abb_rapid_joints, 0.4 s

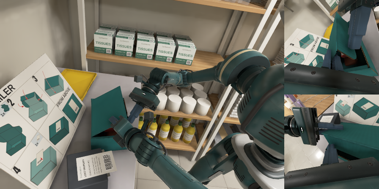R joints 25 48 -24 123 -118 60 8, 487 -155 123, 58 58 -58, 63 -76 -14, 0. L joints 87 16 -108 85 -39 -5 -111, 551 -146 128, 39 -88 -28, -55 2 -83, 6. Torso joints 414. Base. Camera 595 320 590, -22 -78 -58, -97 18 13
T_ROB_R: MoveAbsJ [25.0,48.2,-23.7,122.7,-118.4,60.3,8.3], vmax, fine, tool0;
T_ROB_R: g_MoveTo 0.0;
T_ROB_L: MoveAbsJ [86.8,15.7,-108.2,84.7,-39.2,-4.6,-111.3], vmax, fine, tool0;
T_ROB_L: g_MoveTo 6.5;
Set_torso [414.4];
Set_base [0.0,0.0,0.0];

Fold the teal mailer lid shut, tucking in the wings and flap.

T_ROB_R: MoveAbsJ [21.2,53.9,-20.7,125.0,-112.4,59.0,4.3], vmax, fine, tool0;
T_ROB_L: MoveAbsJ [80.9,16.8,-105.6,86.4,-41.2,-9.3,-122.9], vmax, fine, tool0;
T_ROB_L: g_MoveTo 0.0;
Set_base [0.1,-0.2,0.0];
